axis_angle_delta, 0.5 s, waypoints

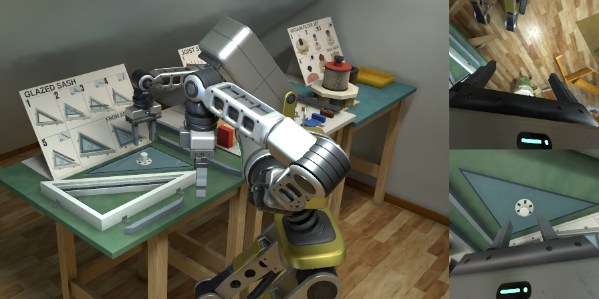R 382 -399 92, 0 0 -100, 81 58 0, 52. L 229 253 319, 0 0 -100, 0 100 0, 110. Base. Camera 290 1282 906, -10 -89 -45, -100 8 6

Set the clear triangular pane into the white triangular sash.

right position: 0.1 0.0 -1.9; rotation: -0.89 -0.26 0.37 0.1
left position: 0.0 0.0 0.0
